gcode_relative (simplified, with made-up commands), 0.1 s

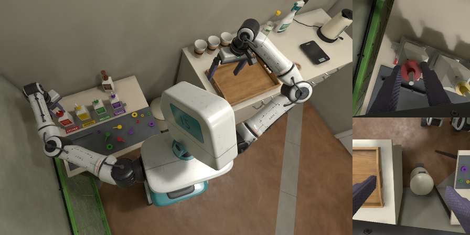R 359 -289 521, 0 0 -100, 0 100 0, 128. L 527 564 168, 0 0 -100, 61 -79 0, 36. Base. Camera -61 159 1231, 34 -22 -91, -29 -95 12

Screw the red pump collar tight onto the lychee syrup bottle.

T2 G91 G1 X0.0 Y0.0 Z0.0 A0.0 B0.0 C0.0 S50.8
